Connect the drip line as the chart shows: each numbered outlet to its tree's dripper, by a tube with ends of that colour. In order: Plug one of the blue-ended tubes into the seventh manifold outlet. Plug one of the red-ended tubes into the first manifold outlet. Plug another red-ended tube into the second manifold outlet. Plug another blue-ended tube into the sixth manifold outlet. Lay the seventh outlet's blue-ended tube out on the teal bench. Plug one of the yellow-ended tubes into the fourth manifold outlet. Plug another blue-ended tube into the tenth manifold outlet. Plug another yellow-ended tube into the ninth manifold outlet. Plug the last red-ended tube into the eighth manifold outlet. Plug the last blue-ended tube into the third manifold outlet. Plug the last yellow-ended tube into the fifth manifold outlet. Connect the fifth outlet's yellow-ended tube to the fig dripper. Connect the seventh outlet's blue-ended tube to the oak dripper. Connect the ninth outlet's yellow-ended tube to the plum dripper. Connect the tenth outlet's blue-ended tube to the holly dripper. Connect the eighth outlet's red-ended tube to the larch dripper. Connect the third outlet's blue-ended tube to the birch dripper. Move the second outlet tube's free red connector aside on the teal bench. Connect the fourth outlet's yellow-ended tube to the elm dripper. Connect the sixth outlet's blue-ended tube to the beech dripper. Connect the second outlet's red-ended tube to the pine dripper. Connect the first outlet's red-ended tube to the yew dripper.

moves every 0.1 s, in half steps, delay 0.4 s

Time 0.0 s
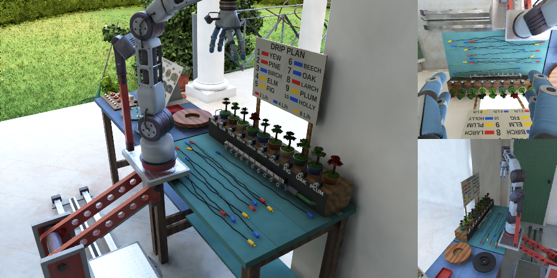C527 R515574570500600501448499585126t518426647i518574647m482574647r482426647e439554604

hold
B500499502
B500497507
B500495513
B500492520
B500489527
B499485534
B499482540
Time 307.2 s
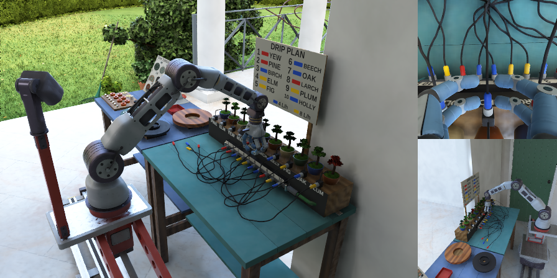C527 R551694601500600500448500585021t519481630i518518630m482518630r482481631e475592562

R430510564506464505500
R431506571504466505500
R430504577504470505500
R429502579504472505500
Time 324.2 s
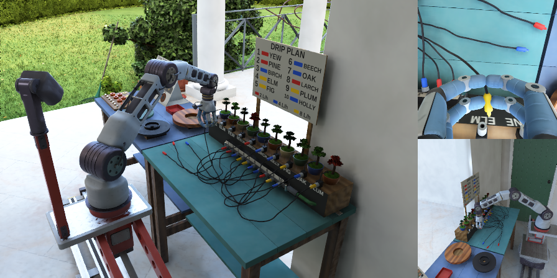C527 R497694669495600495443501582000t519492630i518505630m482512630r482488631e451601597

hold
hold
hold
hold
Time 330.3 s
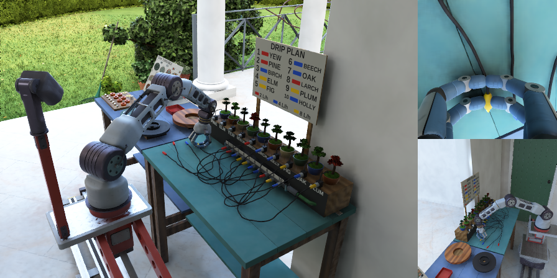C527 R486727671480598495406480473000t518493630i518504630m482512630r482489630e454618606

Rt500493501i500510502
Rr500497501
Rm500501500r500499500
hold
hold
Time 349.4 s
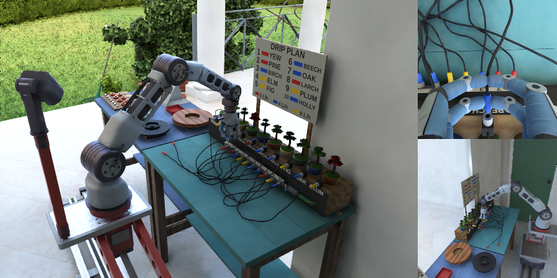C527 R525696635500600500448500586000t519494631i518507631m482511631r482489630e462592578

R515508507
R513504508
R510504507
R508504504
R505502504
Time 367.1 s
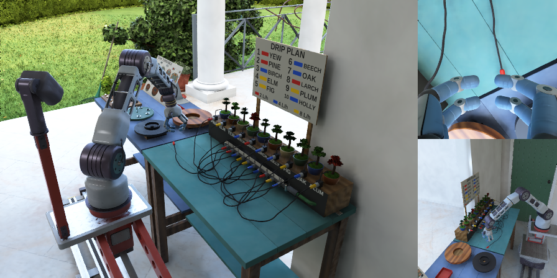C527 R457706676518598500402518500020t518482630i518518630m482519630r482481630e424592601

R497506500500498500500
R500500500
hold
R500500500
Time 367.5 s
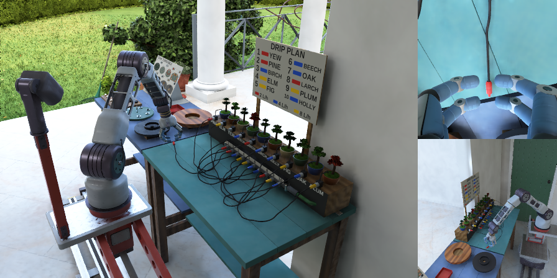C527 R451718674520598504404521483020t518482630i518518630m482519630r482481630e421593603

R503510500
R506522501
R507534502
R508540501
R508536501
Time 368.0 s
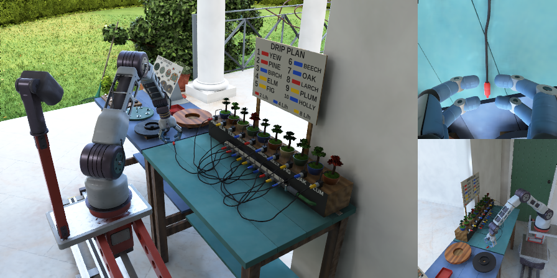C527 R451718674520598504404521482020t518482630i518518630m482519630r482481630e421593604

R507526500
R503514500
hold
Ri500501501m500500501
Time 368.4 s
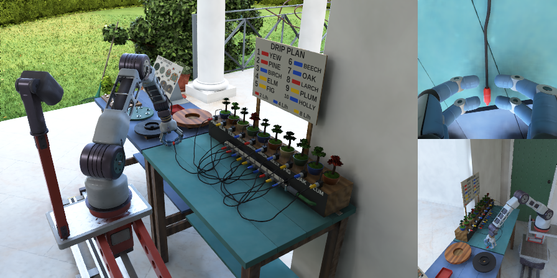C527 R452725674520598504404521482020t518482630i518518630m482519630r482481630e423597606

hold
Rt500501500i500500501m500500501r500502500
Rt500504500i500496501m500496501r500505500
Rt500505500
Rm500496501r500505500
Rt500503500i500496501m500496501r500505500
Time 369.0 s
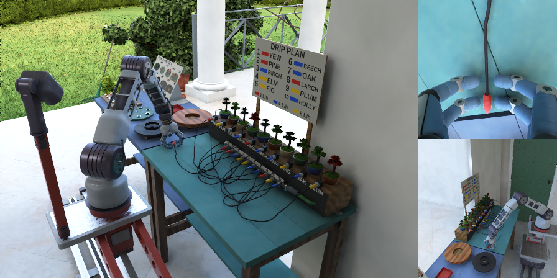C527 R453728674520598504404520482019t518482630i518517629m482518630r482481630e423599608

Rt500503500m500496500r500505500
Rt500503500i500496500m500495500r500505500
Rt500503500i500495500m500501500r500499500
Rt500504500m500501500r500499500
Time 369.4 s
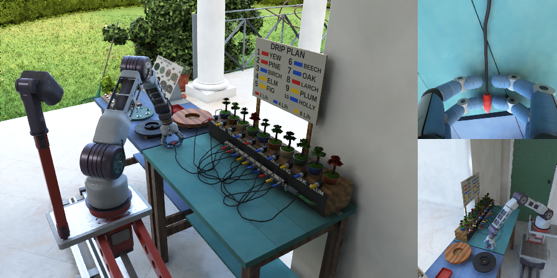C527 R453728674520598504404520482011t518487630i518514630m482514630r482486630e423599608

Rt500504500i500495500
Rt500504500i500495500
Rt500504500
Rt500505499i500495499
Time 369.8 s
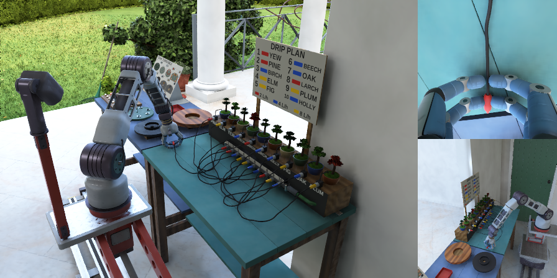C527 R453728674520598504404520482003t518490630i518509630m482512630r482488631e423599608

Rt500503497i500495497m500496498r500505497
R502502499t500504497i500493496m500494498r500507497
R499494498t500504496
R496478498m500495498
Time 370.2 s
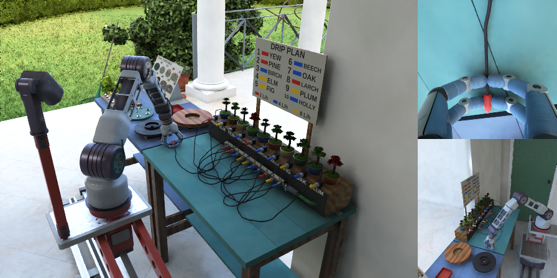C527 R453728674520598504404520482000t518493632i518508632m482513630r482487631e423599608

R490452497500502500500
R491430494500506500500
R502418489498512501500
R513416483500522503500
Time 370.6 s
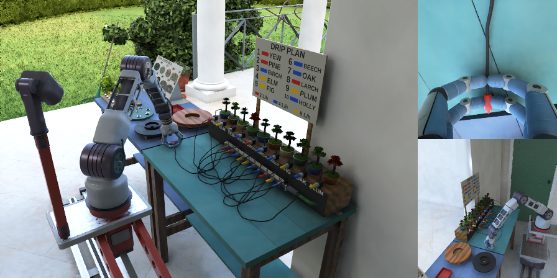C527 R453727674520598504404521482000t518493631i518508631m482512630r482489630e423599608

R526420478499530506500
R533428473500534507500
R537436470500534507500
R537444466499536506500
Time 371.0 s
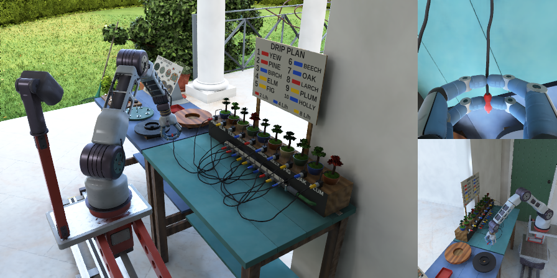C527 R452712672520598502403520488000t518493631i518507631m482512630r482489630e421591602

R539456462499536506500
R540466456500536507500
R541478448502536506500
R541488445502536506500
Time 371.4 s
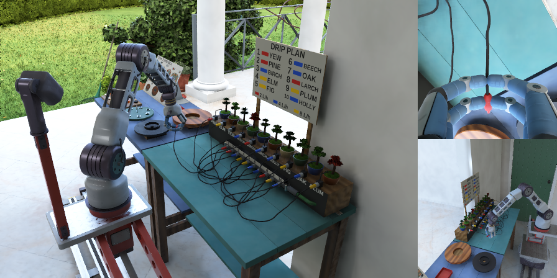C527 R459697666515599499402515513000t518493631i518507631m482512630r482489630e424584593

R546496448502536506500
R557500456502534506500
R569504469502534506500
R579504482504536505500
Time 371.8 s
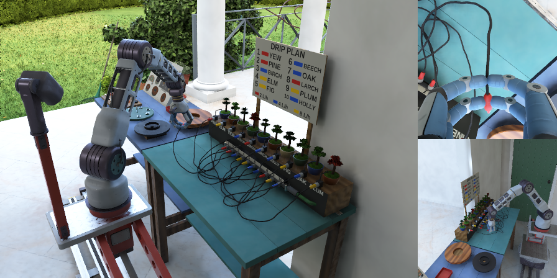C527 R467691656510599496408511539000t518493631i518507631m482512630r482489630e428579586

R588508495502536503500
R597506503502536503500
R603508511505534504500i500493496m500495497r500505497
R602508514507532502500t500505497i500492496m500494497r500506497
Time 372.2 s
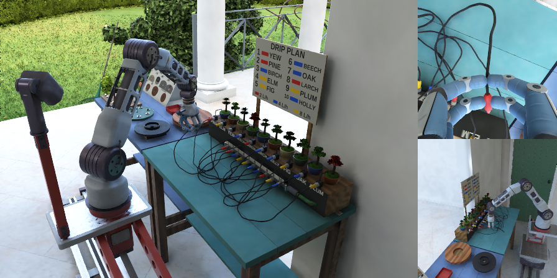C527 R480691648505600496421506561000t518493631i518507631m482512630r482489630e435577581

R587514518504526502500t500506496i500491495m500493496r500507496
R570518521503516500500m500492496r500508496
R547518520502508499500t500507495i500490494r500509495
R529516513i500489494m500491495
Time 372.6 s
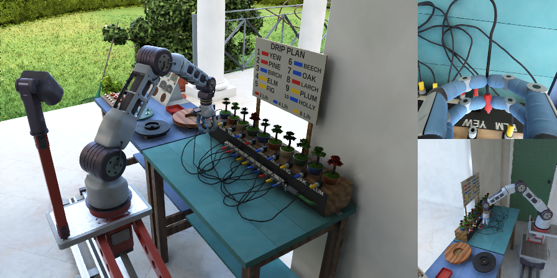C527 R500692649501600499439502580000t518493631i518507631m482512630r482489630e446584583

R513510508t500508495i500488493m500490495r500510495
Rm500489494r500511494
Rt500509494i500487492r500512493
Ri500486491m500488493
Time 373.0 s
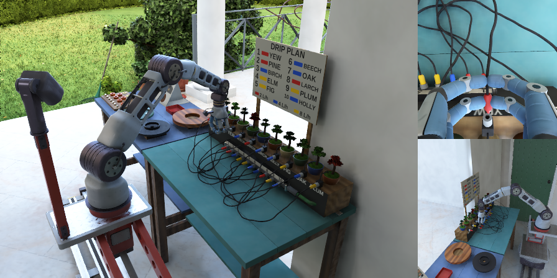C527 R513696653500600500449500586000t518493631i518507631m482511630r482489630e456594587

Rt500510493i500485491m500487492r500513492
R507502502i500485490m500486492r500514492
R514504505500498500500t501511492i500484489m500485491r500515491
R516506508i500483489r500516490
R514504509t500512492i500482488m500484490
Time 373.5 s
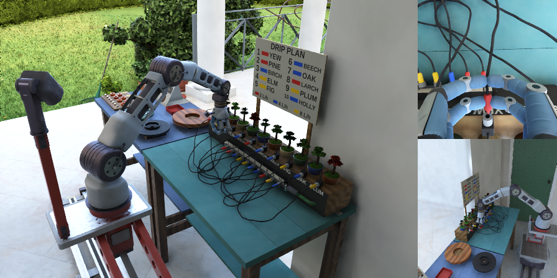C527 R514697653501600500448500586000t518493631i518507631m482511630r482489630e457596588

R513502508t500512491i500482487m500483489r500517489
R515498507t500513491i500481486r500518488
R513498508t500513490i500480485m500482488r500519487
R514498509t500514490i500479485m500481488r500520487
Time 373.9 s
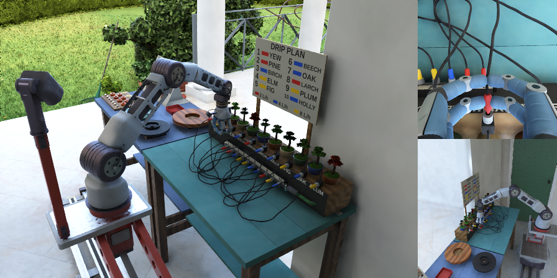C527 R517697655501600500448500585000t519493631i518507631m482511630r482489630e459598589

Rt500514489i500479484m500481487r500520486
Rt500515489i500478484m500480487r500521486
Ri500477483m500479486r500522485
Rt500516488i500477482m500479485r500522484
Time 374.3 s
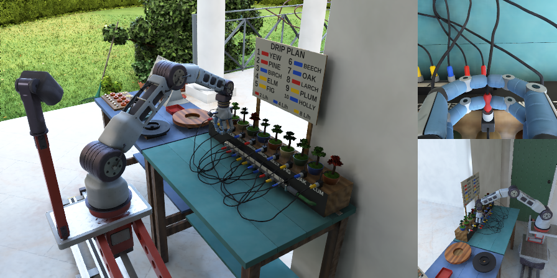C527 R519698655500600500448500585000t518493631i518507631m482511630r482489630e460601590

Ri500476481m500478484r500523483
R500498500
R499498498
R498498497
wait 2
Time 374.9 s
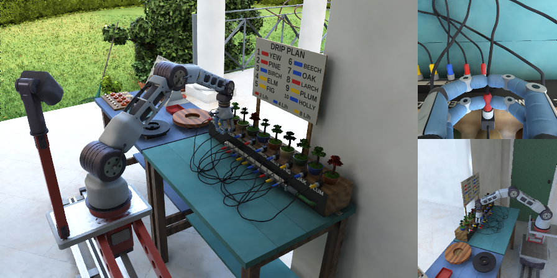C527 R520698656500600500448500585000t518494631i518507631m482511630r482489630e461601590

Ri500476482r500523484
Rt500510491i500484487m500484489r500516489
Rt500498497i500499496m500497497r500503497
Rt500489500i500510499m500506500r500493500
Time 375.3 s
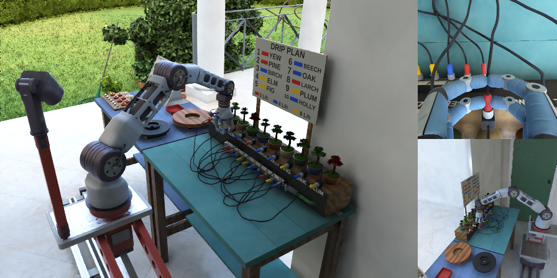C527 R520698656501600500448500585000t518494631i518507631m482511630r482489630e460601590

Rt500488500i500512500m500508500r500492500
Rt500489501i500512502m500509501r500491501
Rt500496500i500506501m500505501r500496501
Ri500502500m500501500
R500498500t500501500m500499500
R497492500r500501500
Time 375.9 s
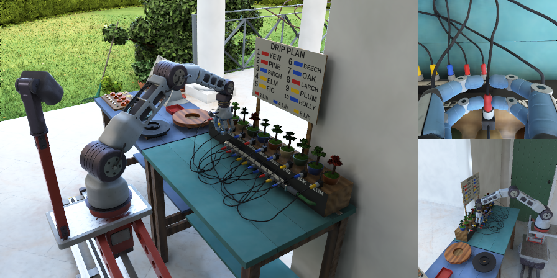C527 R519697656500600500448500585013t518485630i518513630m482515630r482485630e460601590

R496480498
R492462496
R490448493
R483440490
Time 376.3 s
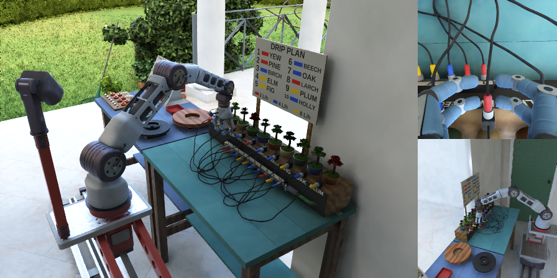C527 R519697656501600500448500585022t518481630i518519630m482519630r482481631e460601590

R481444487
R483458490
R490476493
R495488496
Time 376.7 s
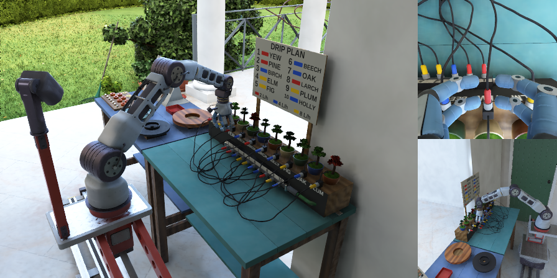C527 R518690655501600500448500585022t518481630i518519630m482519630r482482631e458596588

hold
hold
hold
R502496489502500499500t500496500i500504500m500504500r500496500
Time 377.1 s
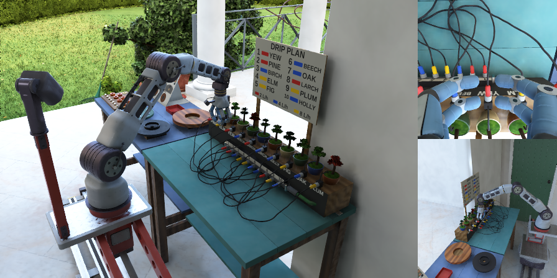C527 R514681653501600500448500585022t518481630i518519630m482519630r482482631e455591584

R503490473504500495500t500493500i500507500m500508500r500492500
R506480448508500487500t500490500i500510500m500510500r500489500
R510474426511500482500t500489502i500511502m500511502r500488502
R513466406515500477500t500489506i500512506m500512506r500488506
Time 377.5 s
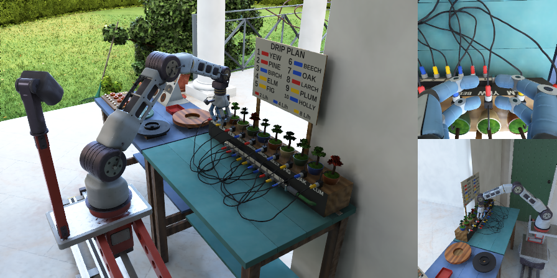C527 R514680652501600500448500585022t518481630i518519630m482519630r482482631e454590584

R513466399515500477500t500489511i500512511m500512511r500489510
R513464396515500477500t500491512i500510512m500510512r500493511
R513466396515502474500t500491510i500508509m500508509r500489510
R513464396515502474500t500491505i500510506m500510506r500489506
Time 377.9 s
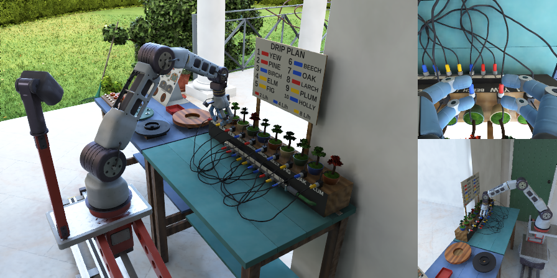C527 R516676640511599507448500585045t518469632i518530631m482530632r482470632e450580575

R513464399514500475500t500490502i500511503m500512503r500488503
R512468405513500478500t500489500i500512501m500512501r500489501
R510472413512500479500t500487500i500512500m500512500r500489500
R508478437508502484500t500487500i500512500m500511500r500488500
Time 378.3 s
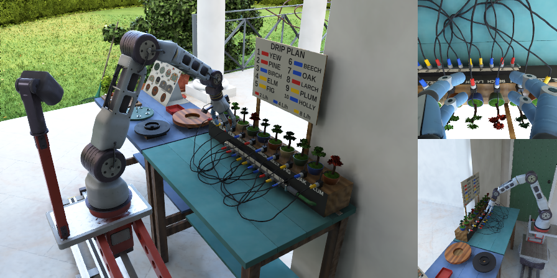C527 R519668618529594518448500586072t518456646i518544645m482544645r482456645e439566555

R506486461506502491500t500490500i500512500m500512500r500488500
R504494482502500496500t500489500i500511500m500511500r500488500
Rt500490500i500510500m500510500r500490500
Ri500506500
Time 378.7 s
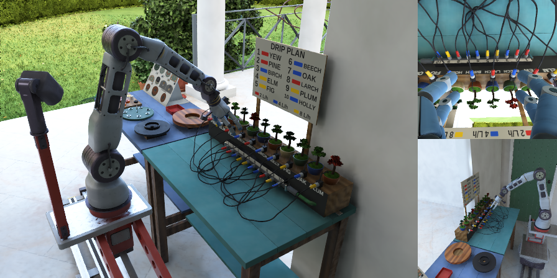C527 R522662599544586527448500585101t518442647i518558647m482558647r482442647e428559540

Rr500498500
hold
hold
hold
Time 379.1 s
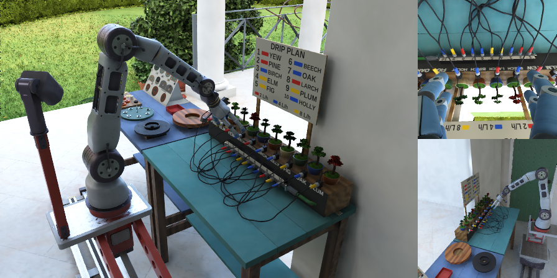C527 R522660596546584528448500585126t518427647i518573647m482573647r482427647e425557537

hold
hold
hold
hold
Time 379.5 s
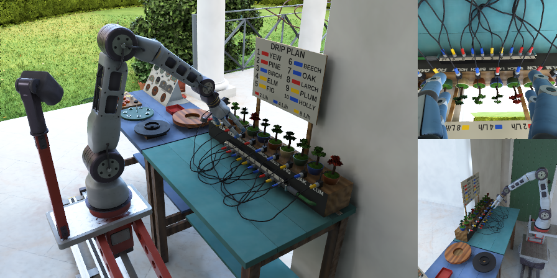C527 R522660596546584528448500586126t518426647i518574647m482574647r482426647e425558537

hold
hold
hold
hold
